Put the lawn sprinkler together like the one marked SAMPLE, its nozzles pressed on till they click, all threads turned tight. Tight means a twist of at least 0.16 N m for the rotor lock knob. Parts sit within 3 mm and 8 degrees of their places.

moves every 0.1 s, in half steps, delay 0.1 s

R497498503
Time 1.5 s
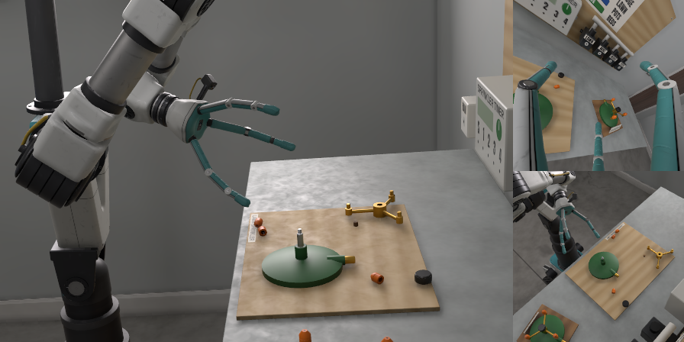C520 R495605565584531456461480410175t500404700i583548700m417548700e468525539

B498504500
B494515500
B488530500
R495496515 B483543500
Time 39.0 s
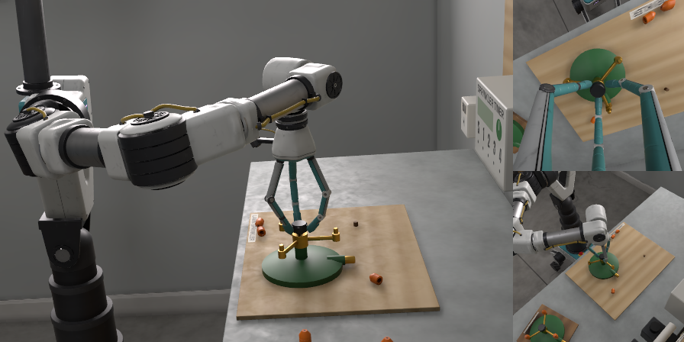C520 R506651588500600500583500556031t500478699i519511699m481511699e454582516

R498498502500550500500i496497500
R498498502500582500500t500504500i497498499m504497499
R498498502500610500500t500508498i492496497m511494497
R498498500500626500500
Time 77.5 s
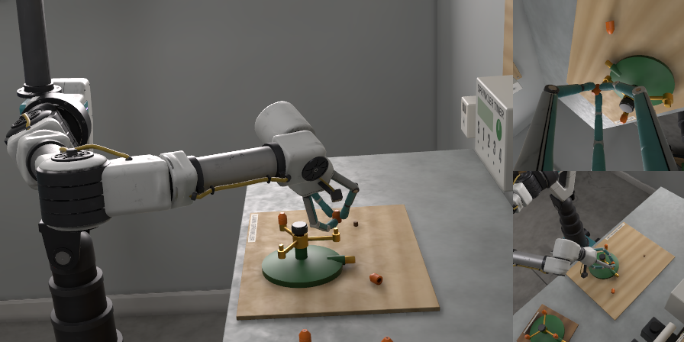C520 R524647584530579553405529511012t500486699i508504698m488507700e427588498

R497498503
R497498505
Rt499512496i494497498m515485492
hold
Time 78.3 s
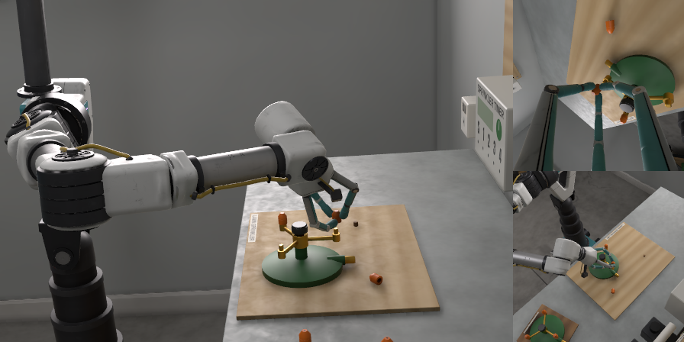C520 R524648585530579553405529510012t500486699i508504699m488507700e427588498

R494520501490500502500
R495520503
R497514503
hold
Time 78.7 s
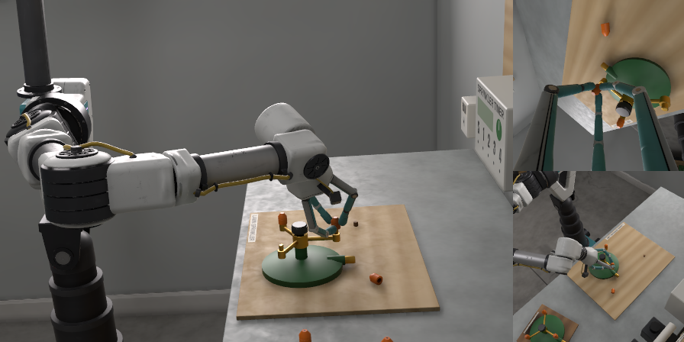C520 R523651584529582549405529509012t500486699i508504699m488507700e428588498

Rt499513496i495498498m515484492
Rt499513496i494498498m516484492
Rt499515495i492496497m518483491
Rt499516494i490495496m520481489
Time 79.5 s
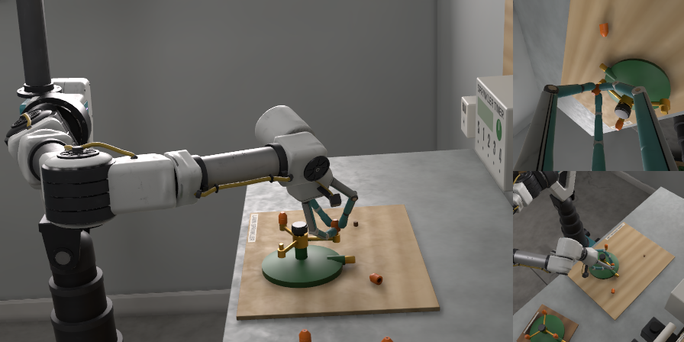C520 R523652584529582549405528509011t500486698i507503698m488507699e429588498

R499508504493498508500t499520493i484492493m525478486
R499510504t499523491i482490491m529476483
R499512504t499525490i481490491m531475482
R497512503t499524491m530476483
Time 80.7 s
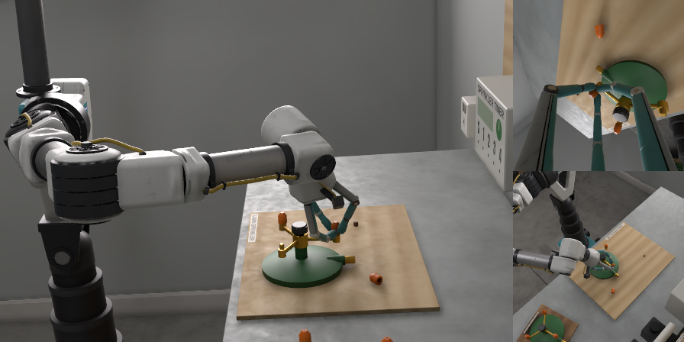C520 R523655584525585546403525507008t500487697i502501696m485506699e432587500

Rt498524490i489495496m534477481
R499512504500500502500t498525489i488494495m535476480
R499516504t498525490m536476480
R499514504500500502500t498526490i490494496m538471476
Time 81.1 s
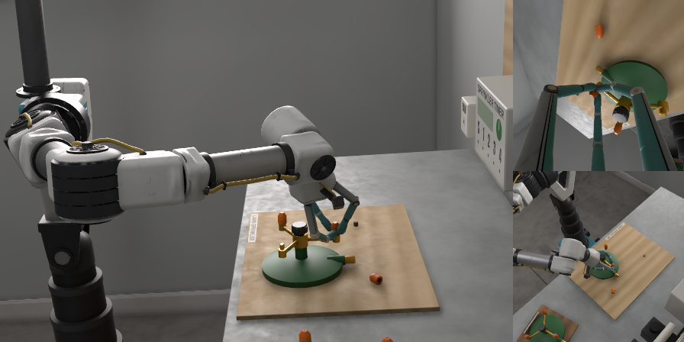C520 R523655584525585546403525507005t500489697i502501696m488507699e432587500

R501508504t500518494i480489488m526482486
Rt500519493i479489488
Rt500496504i504504505m496498503
Rm495495504
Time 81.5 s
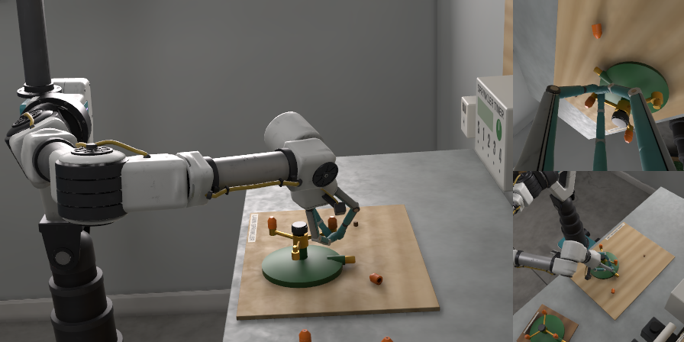C520 R523658585524585546403524507000t500493696i497498694m500508696e433588500

Rt500499503i506503505m497495503
Rt500501500i512507503m495497500
Rt500495500i514509501m493502499
R498494502t500489499i515510500m488506499
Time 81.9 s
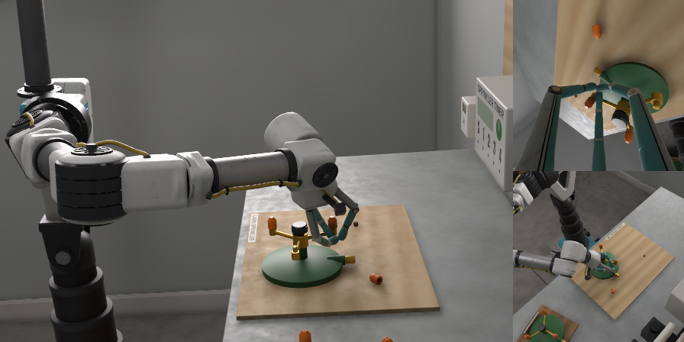C520 R523658584524585546403524507003t500489700i504501699m493505701e432588500

R497492503t500488500i512507500m489506500
R496488501t500493500m493504500
R493478497
R492464493
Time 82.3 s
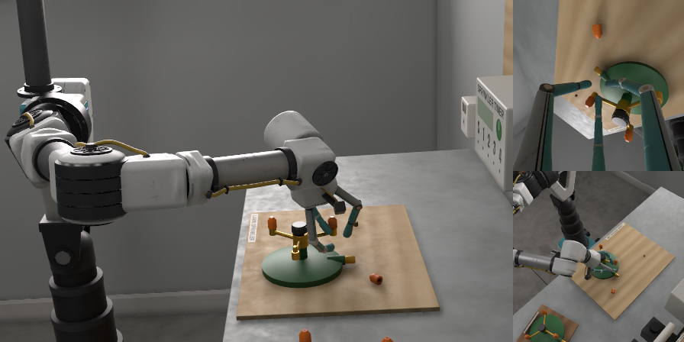C520 R523657584524585546403524507031t500478699i519511699m481511700e432588500

R492452491
R492448490
R492460491
R495474495
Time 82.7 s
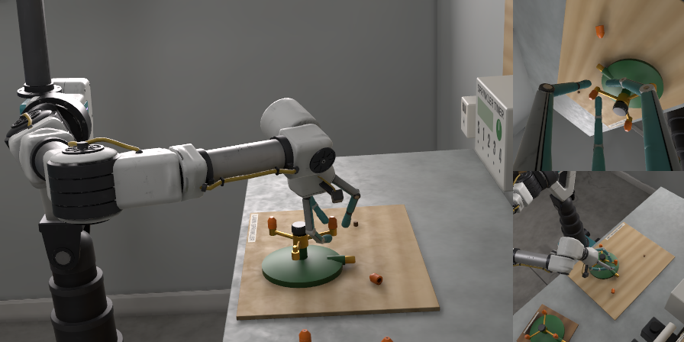C520 R522650583525585546403524508034t500477700i521511700m480512700e430587499

R498484500
R498492502
hold
hold
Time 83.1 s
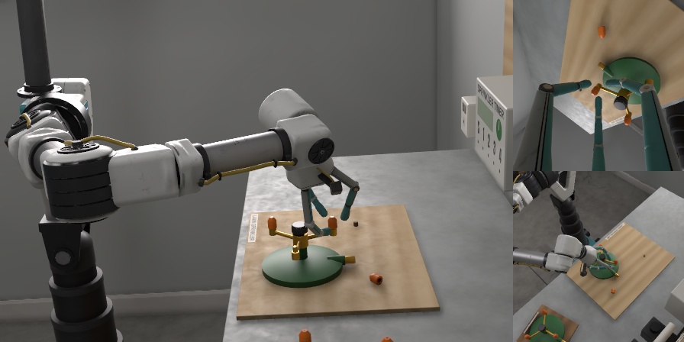C520 R522647582524585547403524508034t500477700i521511700m480512700e430586499

R498498500498496498500t500496500i503502500m496502500
R500498500493492497500t500490500i508505500m491505500
R508498498485480495500t500490500i509505500m491505500
R515500495474468493500
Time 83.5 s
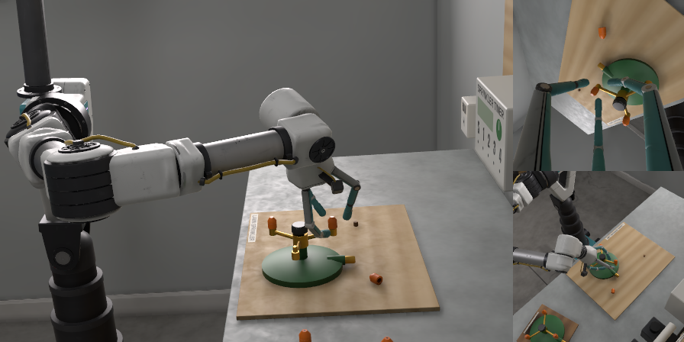C520 R522647581524586545403525504047t500469700i526515700m474515700e430586499

R530506485463448492500
R542514479455434489500e572466548
R555524470451422492500
R560532465450416494500
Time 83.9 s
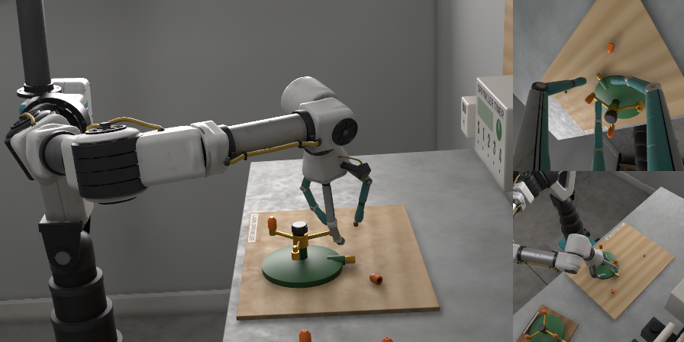C520 R527650577516593532409527467056t500466700i530517700m470517700e439582505

R560540465451414500500
R552548468456418505500
R542546477464432506500
R527540484473446506500
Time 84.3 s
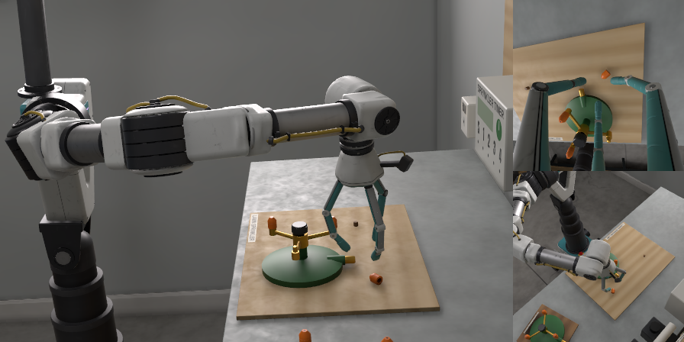C520 R537658569504599510439510422056t500466700i530517700m470517700e455579517

R515526493482466504500
R505516497490480502500
hold
R498502500498496500500
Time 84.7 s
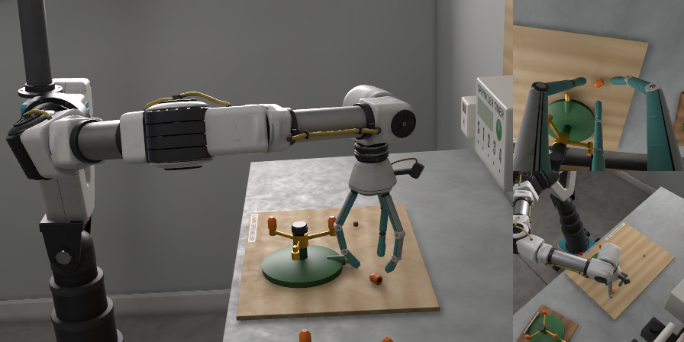C520 R540663567500600500456500410056t500466700i530517700m470517700e461580524

R498498502
hold
hold
hold
R497500503t500503500i497499500m503499500
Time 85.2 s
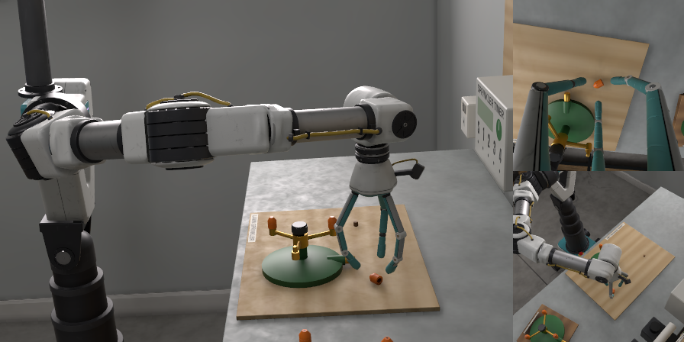C520 R540663567500600500457500410056t500466700i530517700m470517700e462580525

R497506503t500505500i495498500m505497500
R498518500t500505500
R498528500500498498500t500505500i496497500m505497500
R498534500t500505500i496497500m505497500
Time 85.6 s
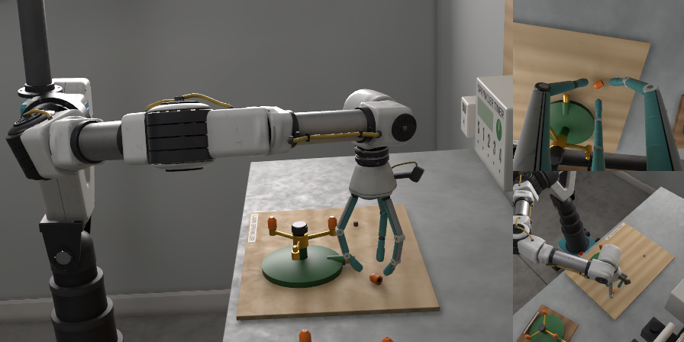C520 R540665567500600500457500410046t500471700i526515700m475514700e462580525

R498534500t500505500i496497500m505497500e500512498
R497526503t500505500i495498500m505497500
R497516503t500505500i495498500m505497500
R497506503t500505500i495498500m505497500
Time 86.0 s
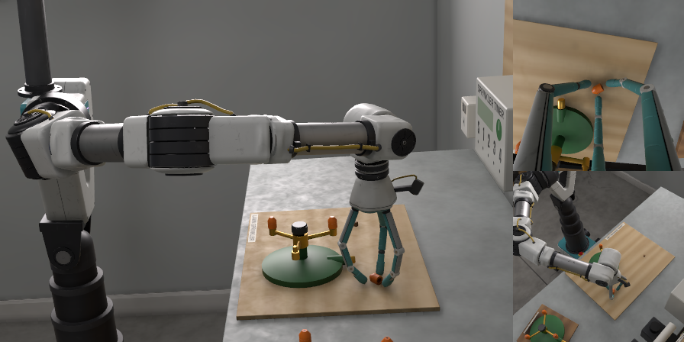C520 R540671567500600500458500409032t500477700i520512700m481511700e462582524

Rt500505500i496497500m505497500
Rt500505500i496497500m505497500
R500500502t500505500i496497500m505498500
Rt500505500i496498500m505498500
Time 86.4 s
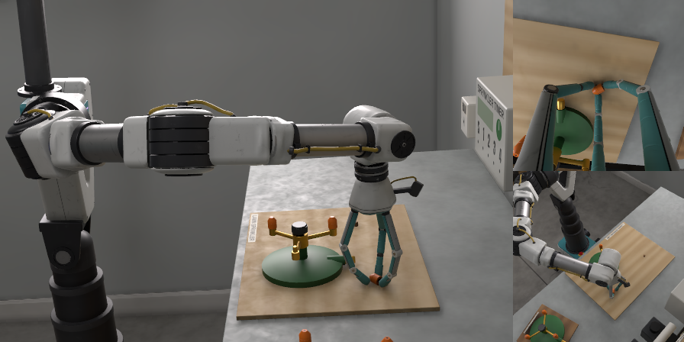C520 R540672567500600500458500409021t500483700i515509700m486508700e462583524

Rt500501500i496498500m501500500
Rt500502499i499499499m502499499
Rt500506498i494496497m507495497
Rt500510496i489494495m513492495
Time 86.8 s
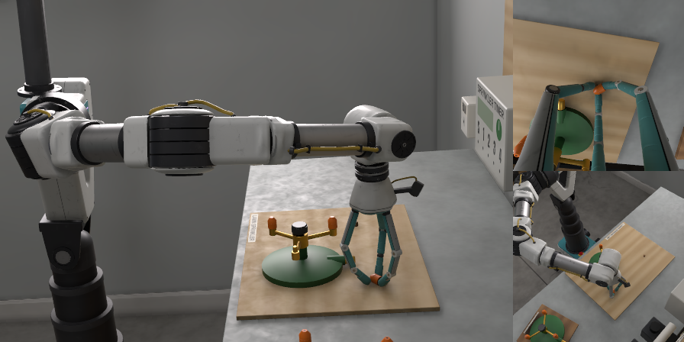C520 R540672567500600500458500409017t500486700i513507699m486508699e463583525

Rt500512496i486492495m515491494
hold
Rt500510497i488492496
R496496501500498500500m514491495
R496494499500492500500
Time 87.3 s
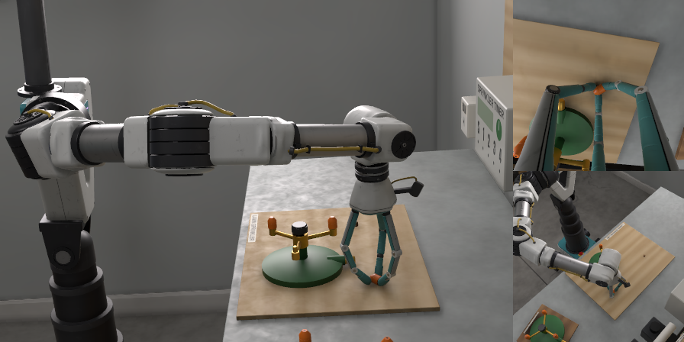C520 R540672567500600500458500409014t500488699i511507698m488507699e462583525

R495490495500480500500
R492486491500466500500
R489486486500452500500
R484490481500442500500
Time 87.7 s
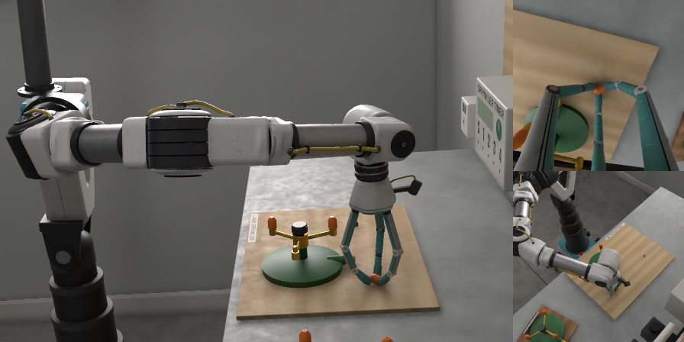C520 R539671566500600500468500405014t500487699i511506699m488507699e462583524

R485498479500442500500
R488504482500450500500
R492506490500466500500
R495506497500480500500
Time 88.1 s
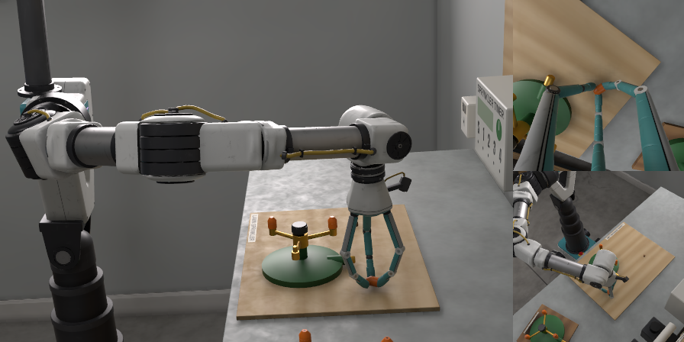C520 R537671562500600500501500400014t500487699i511506699m488507699e459584520

R496502501
hold
hold
Rt500508498i491495497m510493496
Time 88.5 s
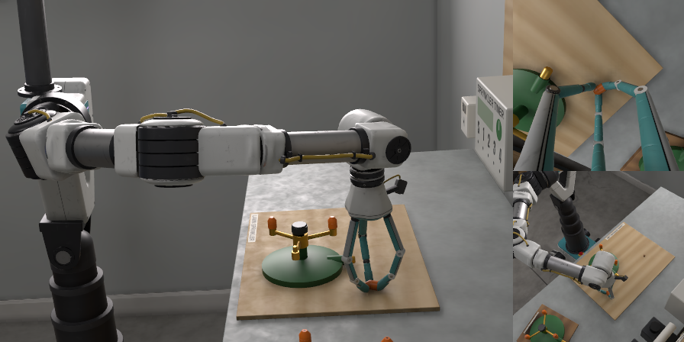C520 R537672561500600500510500401014t500487699i511506699m488507699e459584520

R498494502498500498500t500503499i497498499m504498499
R497492503497500495500t500499500i501500500m499500500
R495492505496500489500t500499500i501501500m499501500
R491490504489500478500t500498500i502501500m498501500
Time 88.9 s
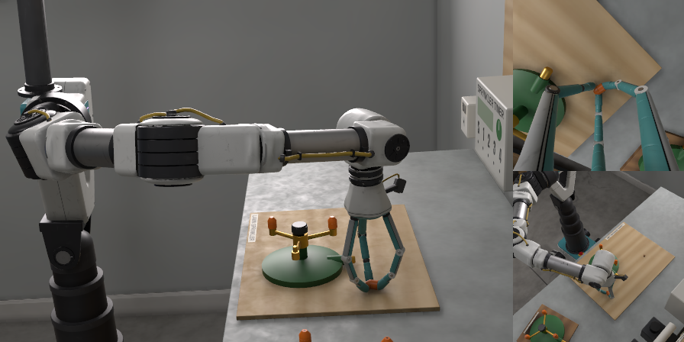C520 R537671561501600499510499401015t500486699i512507699m487508699e458584520

R489490504482500465500t500498500i502501500m498501500e463478471
R485490505477500452500t500494500i505503500m495502500e456470468
R483492508476500444500t500490500i509505500m492504500e456478468
R484498510473500440500t500491500e464486473
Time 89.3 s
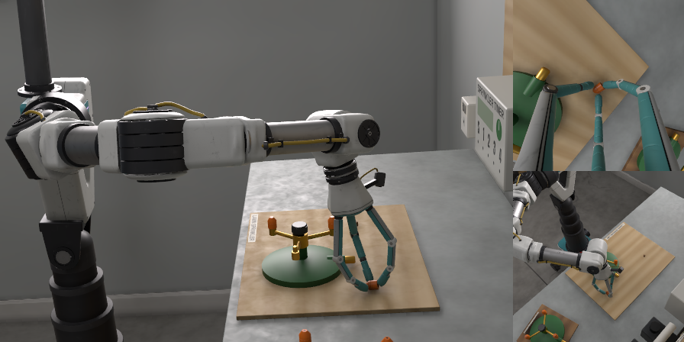C520 R537670561524596489508486401025t500481699i516509699m483510700e453580515

R486502509473500440500e481496486
R488504511474500444500e495500495
R490504508477500450500e504506501
R493504506484500463500e510506506
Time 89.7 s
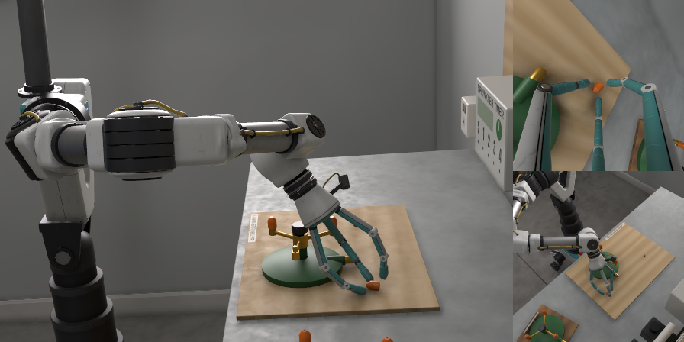C520 R537670561556579475501469405039t500474699i523513699m478513700e449578512

R495502505491500475500e510508506
hold
R497498503497500495500
hold
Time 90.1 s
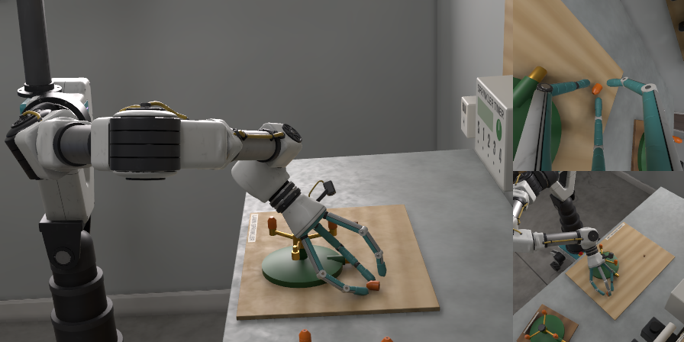C520 R537669561567568471496464407039t500474699i523513699m478513700e450579513

hold
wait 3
R500496500
hold
hold
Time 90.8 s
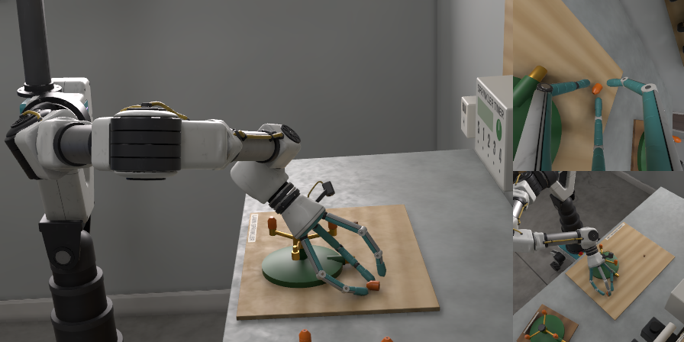C520 R537670561567568470496463407039t500474699i523513699m478513700e450579514

hold
R498500500500494500500t500502500i498499500m503499500
R500502498500488500500t500505500i496498500m505497500
R499502496500484502500
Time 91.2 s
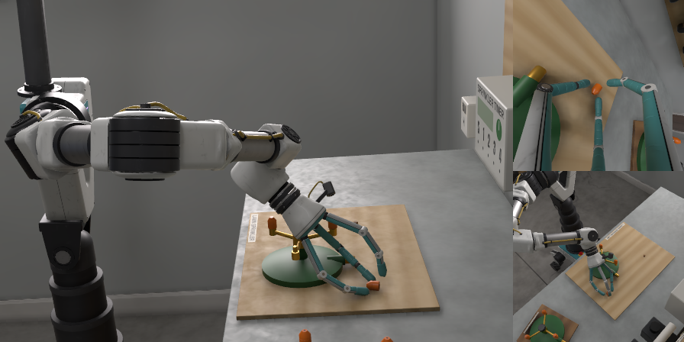C520 R537670561568568471497463407037t500475699i522512699m479512700e450579513

R499502494500484500500t500504500i496498500m504497500
R499502496500488500500t500504500i496498500m504497500
Rt500504500m504498500
Rt500504500i497498500m505498500
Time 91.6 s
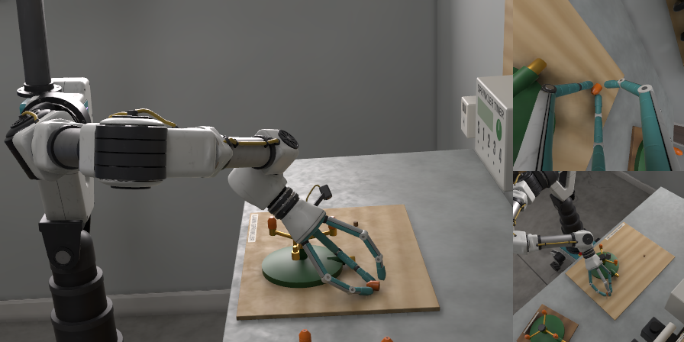C520 R537670560570568477505464407024t500482699i516510699m485508700e446580509

R498500502t500504500i497498500m505498500
Rt500499501i497498501m500499500
Rt500498500i497498500
Rt500498500i496498500m499499499
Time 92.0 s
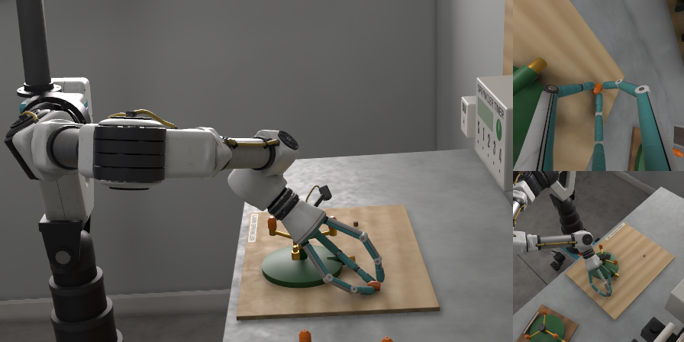C520 R537671561570568478506464407019t500484700i513507700m487509700e445580509

Ri495497500
hold
Rt500503499i496498498m505496498
Rt500507498i492495496m510494497
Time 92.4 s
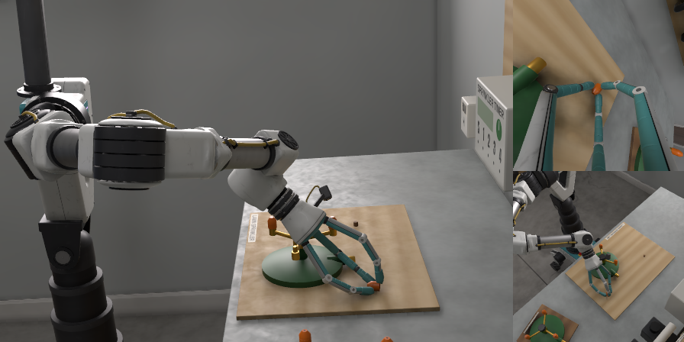C520 R538671560570568478506464407017t500483699i510506700m486509700e445580509

R498498502
R498492502t500507498i490495496m509494497
R497484503504504499500t500508498i489494496m510493496
R493466504514510499500t500509497i489494496m512492495
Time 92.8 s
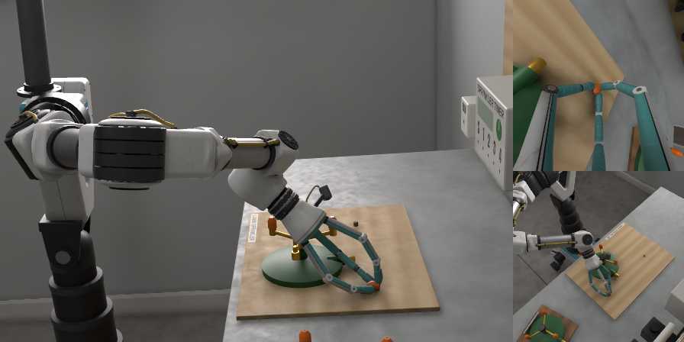C520 R538670560570568478506464407013t500485699i508505698m488508699e445580509

R487446505528520496500t500510497i489494496m513491495
R477426505548534494500
R465416508566548492500m513490495
R455416510582564492500e428514458
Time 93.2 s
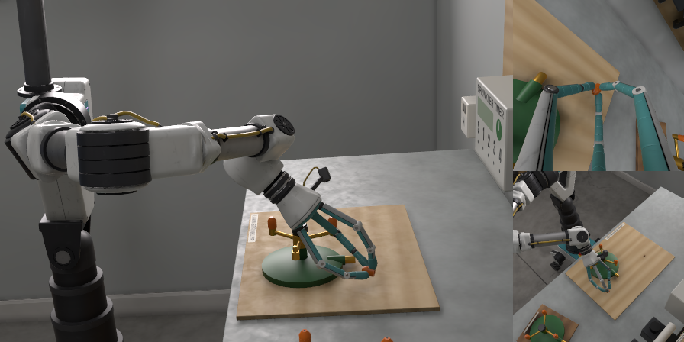C520 R535661561568571482491483402012t500485699i508504699m488508699e440580506

R443422512592574492500e424520459
R434436514598580497500e422526462
R427446514600582499500e416536461
R423460514601584505500t500512496i487493495m515489493e417538467
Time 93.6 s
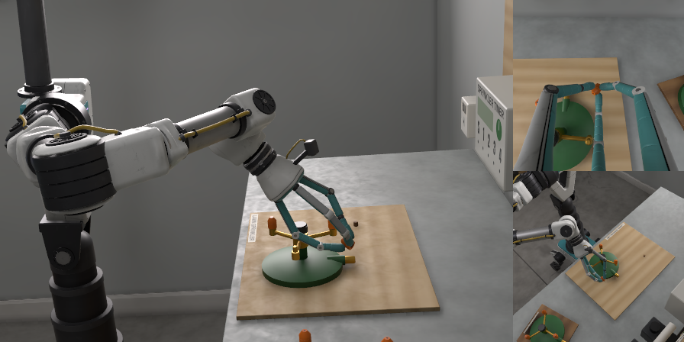C520 R525649564565576493449536422012t500485699i508504699m488508699e427583499

R424470516600586507500t500514495i485492494m517487492
R426482516599588513500t500512496i488493495m515488493
R432492515598588518500t500513495i486492493m517487492
R441500513593586521500t500515495i484491493m519486491
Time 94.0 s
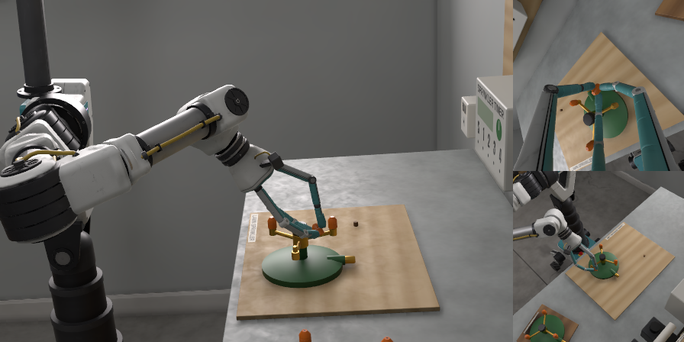C520 R511644567561579507422562490012t500486698i508504699m488507699e414589493

R451504511587582522500
R463508508573570523500
R475508505558554520500
R485506505538536514500
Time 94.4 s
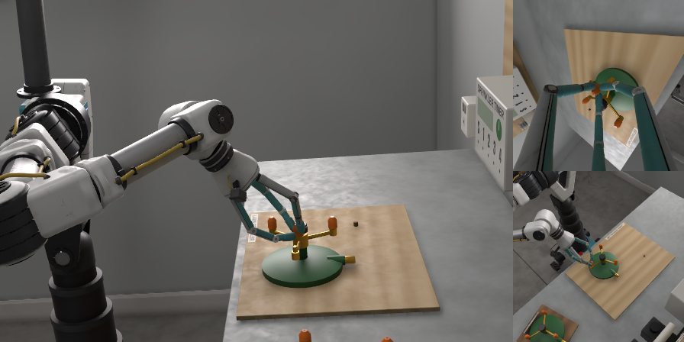C520 R503645569557580518425543550012t500486698i508504699m488508699e403596490

R493504504522520508500t500509497i490494496m513489494
hold
R497498503502502502500
Rt500510497i490495496
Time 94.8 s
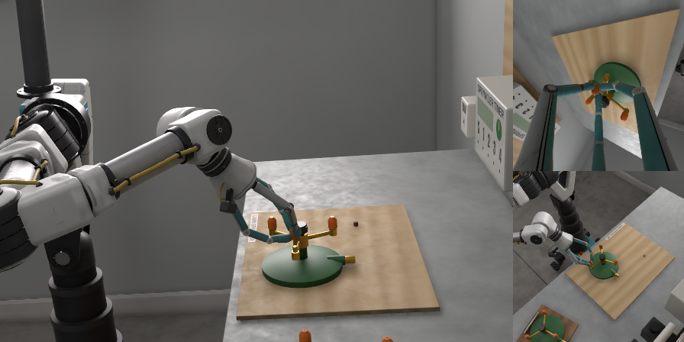C520 R502647569556580523432527568012t500485698i508504699m488507699e400598490

hold
hold
R498500502
R498504502
R498510502500500502500
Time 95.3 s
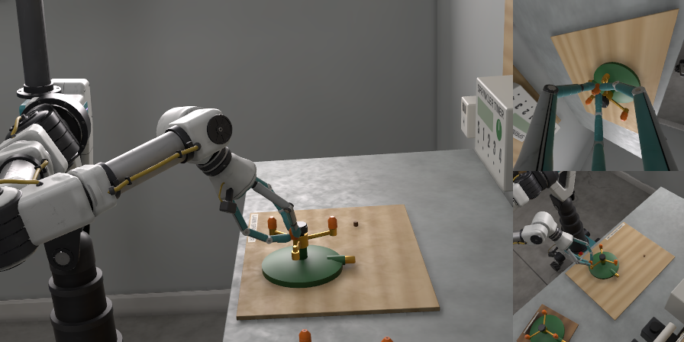C520 R501647569555580523432527568012t500485698i508504699m488507699e400598490

R496516501
R496520501498500502500m513488494
R496520501
R498516502
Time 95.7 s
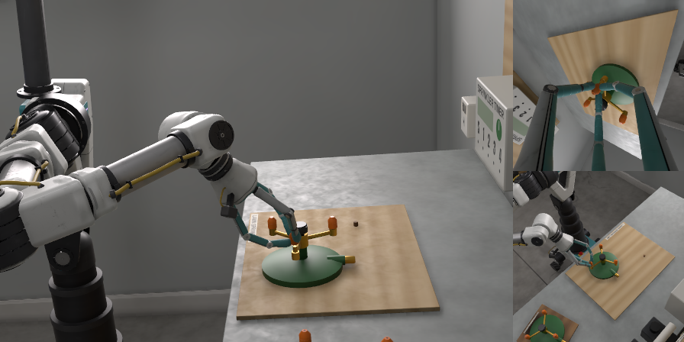C520 R501650569554581523432526568012t500485698i508504699m488507699e400598490

R498510502
Ri493496498
Rt500512496i493496497m515487493
Rt500513496i491494497m517486492
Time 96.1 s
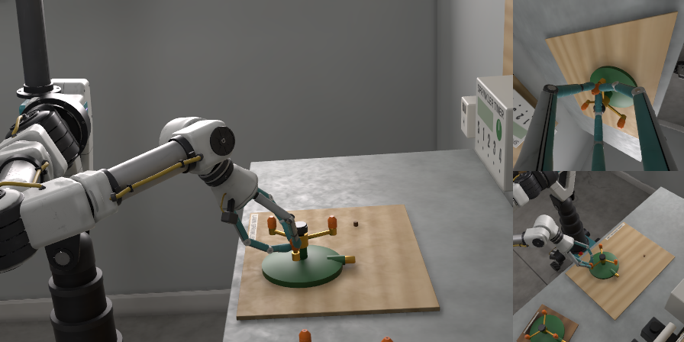C520 R501652569554581523432526568011t500485698i506504698m488507699e400598490

Rt500515495i489493495m519485491
Rt500516495i488493495m520484490
R499500504t500519493i484491493m523482488
R501502504499502506500t500523491i479488490m528479484
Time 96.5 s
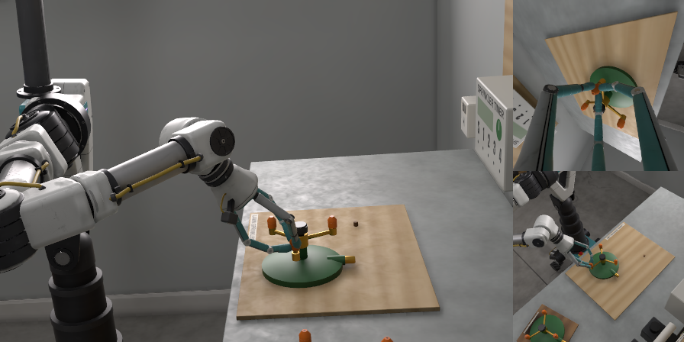C520 R501652569554581523432526568011t500485698i506503698m488507699e400598490

R501504506496500511500m529478484
R503506505495500515500t500523491
R503508505495500515500
R503510505
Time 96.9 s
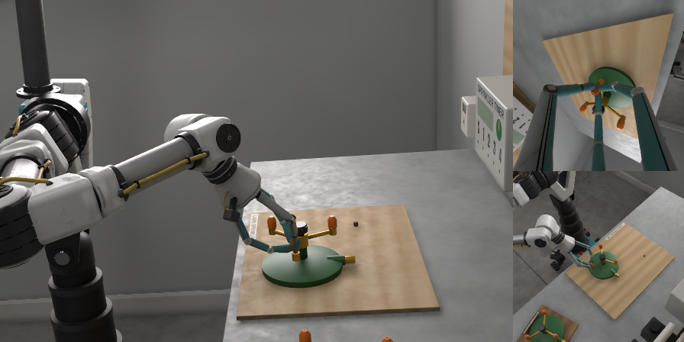C520 R501653569550584521431524568009t500486698i505503698m488507699e403596491

R501512504
R501514504
R501516504
R501516504
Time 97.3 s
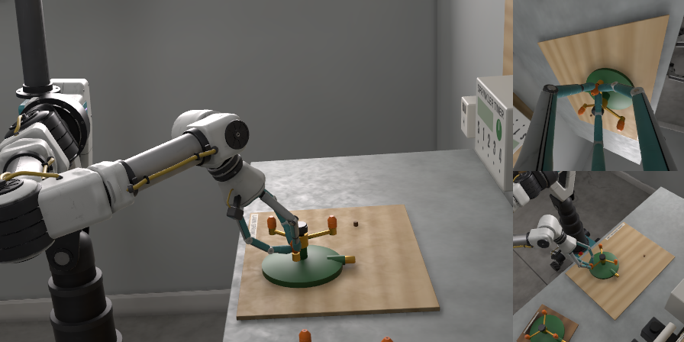C520 R501653569547586520430522568009t500486698i505502698m488506699e406595491

R499512504
R499512504i482489492m528477484
hold
hold
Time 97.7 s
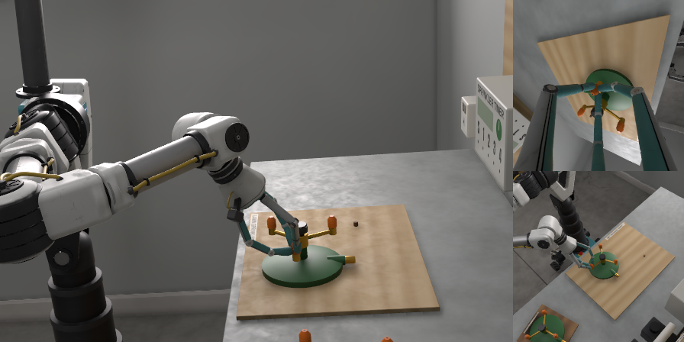C520 R501655569547586520430522568009t500485698i504502697m488506698e406595491

R493502508498512502500t499520493i488493495m524480487
R484494512498524502500t499518494i492496497m521482489
R474492520498542502500t499516495i495497498m519484490e522480508
R463494526500552502500t499515495i495498498m517485491e535468513
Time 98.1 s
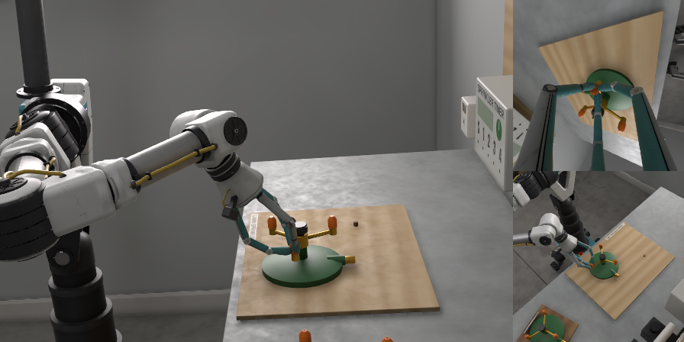C520 R501654570548586517434522572009t500485698i505502698m488505698e407595491

R465496528500552500500t499514496i495498498m516486492
R474498524500542498500t499513496i496498498m515486492
R485498516500526498500t499512497i496498499m515487493
R491498508500512500500t499512496m514488493
